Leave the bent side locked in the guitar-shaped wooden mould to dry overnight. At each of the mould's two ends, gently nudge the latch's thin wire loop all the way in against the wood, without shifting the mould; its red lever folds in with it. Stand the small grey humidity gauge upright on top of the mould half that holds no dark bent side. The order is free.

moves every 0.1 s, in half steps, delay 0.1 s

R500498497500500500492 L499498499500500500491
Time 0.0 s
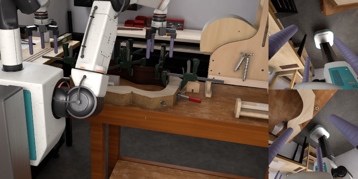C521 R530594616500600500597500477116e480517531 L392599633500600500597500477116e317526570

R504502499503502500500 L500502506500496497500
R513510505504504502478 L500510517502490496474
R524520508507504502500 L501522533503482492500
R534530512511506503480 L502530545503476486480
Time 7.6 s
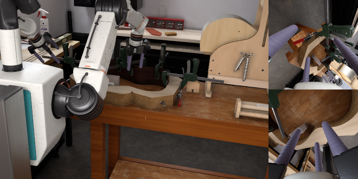C521 R500623658492598517600507506076e479533554 L391624688539578550527439574116e319533579

R398502526485474490505
R408512522486474491500
R422522516487478493500
R446526510490484496500
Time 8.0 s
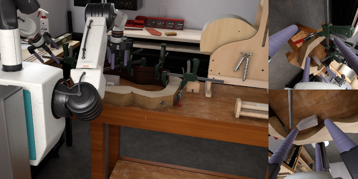C521 R476625664499600503596501526088e466543565 L390624688539578550527439574116e319533579

R467522503494488497500
R487512498
hold
R502498496
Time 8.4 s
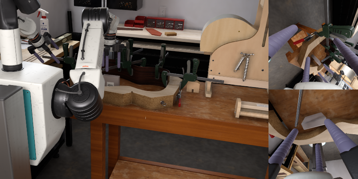C521 R472629665500600500595500532088e464546567 L390624688539578550527439574116e319533579

R502498496500500500500
hold
hold
hold
R504498496 L504496496
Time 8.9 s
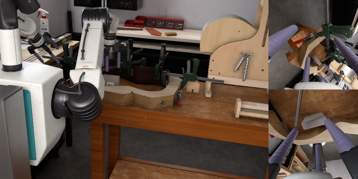C521 R472629665500600500595500532088e464547567 L390624688539578550527439574116e319533579

R506498494
R506500494 L504496496
hold
hold
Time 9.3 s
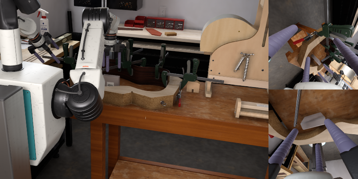C521 R472629665500600500595500532088e464546567 L391624688539578550527439574116e319533579

hold
R501512499
R503528500
R504542502500502500500
R504548502
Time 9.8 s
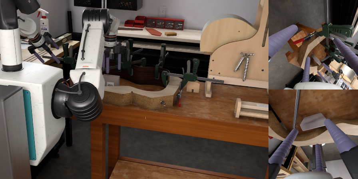C521 R473632665500600500595500532088e464548568 L391624688539578550527439574116e319533579

R503548500
R503546497501500501500
R502542496
R502538496500500500488
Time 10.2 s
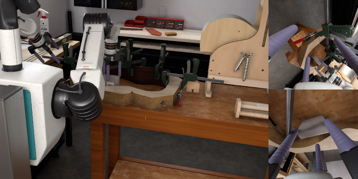C521 R473643666500600500595500531088e464552571 L391624688539578550527439574116e319533579

R503530497
R503524497
R500512497
hold
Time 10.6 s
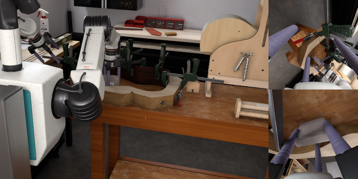C521 R473651666500600500595500531076e464554572 L391624688539578550527439574116e319533579

hold
R502498496501500501463
hold
hold
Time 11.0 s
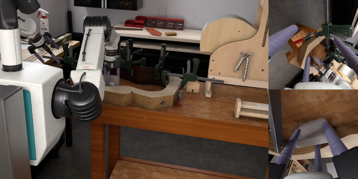C521 R473651666500600500595500531060e465554572 L391624688539578550527439574116e319533579

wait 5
R500498497
hold
hold
R506482489
R509462480
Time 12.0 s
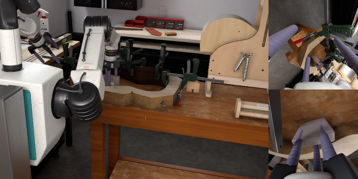C521 R473651666499600500595501531045e465554572 L391624688539578550527439574116e319533579

R510434479
R510414479e498470480
R513406473e496464476
R514412462499500499500e504456469
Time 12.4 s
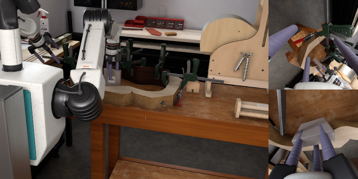C521 R475638662499600501595501531045e464546567 L391624688539578550527439574116e319533579

R521436438e507446455
R526464417
R528490410
R525506419
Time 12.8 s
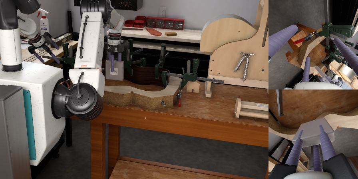C521 R479625650500600500595500531045e464532555 L391624688539578550527439574116e319533579

R518520441
R511524465
R506516483
hold
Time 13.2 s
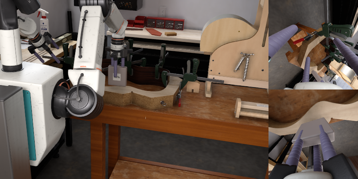C521 R483628637500600500595500531045e465525548 L391624688539578550527439574116e319533579

R500496497
hold
hold
hold
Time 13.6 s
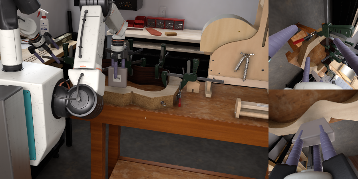C521 R483629637500600500595500531045e465525547 L391624688539578550527439574116e319533579

R501508499
R501516499
R501516499
R501512499501500501500
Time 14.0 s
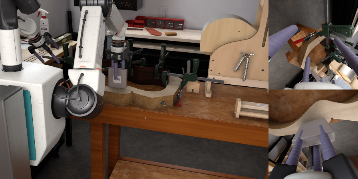C521 R483631637500600500595500531045e465526548 L391624688539578550527439574116e320533579

R502508496
R502508496
hold
hold
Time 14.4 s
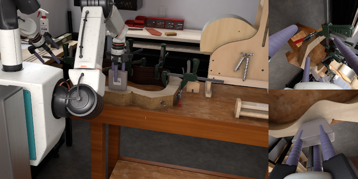C521 R483633637499600500595501530045e466527549 L391624688539578550527439574116e319533579

hold
R501498499
hold
hold
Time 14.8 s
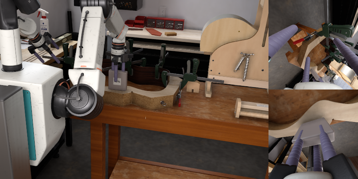C521 R483633637499600500595501531045e466527549 L391624688539578550527439574116e319533579

hold
R500498497500500500530
hold
hold
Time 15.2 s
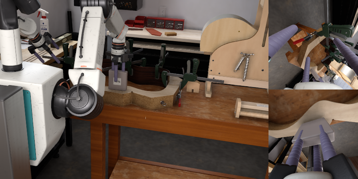C521 R483633637499600500595501531046e466527549 L391624688539578550527439574116e319533579

hold
R502498496500500500509
R502486496
R500470497500500500516
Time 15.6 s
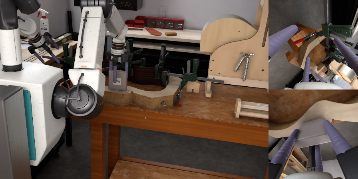C521 R483633637499600500595501531084e466527549 L391624688539578550527439574116e319533579

R500448497
R500428494500500500517
R505416485
R511414471
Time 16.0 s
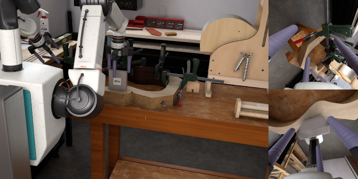C521 R483623637500600500595500531115e466524545 L391624688539578550527439574116e319533579

R515426458
R517442451
R515460458500500500500
R512472469
